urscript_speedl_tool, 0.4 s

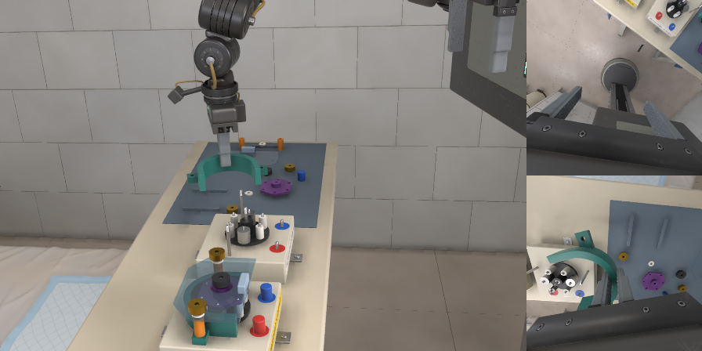R -98 484 1139, -1 100 0, -17 -1 98, 12. L 283 220 854, 0 100 0, -18 0 98, 110. Base. Camera 623, -2 42 91, 100 4 0

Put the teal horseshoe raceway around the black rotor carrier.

speedl(in_tool([0.023, -0.086, 0.001, 0.00, 0.00, -0.67]), a=5) # right
rq_move(255) # right
speedl(in_tool([0.000, 0.000, 0.000, 0.00, 0.00, 0.00]), a=5) # left
rq_move(0) # left
set_base([0.000, 0.000, 0.000])
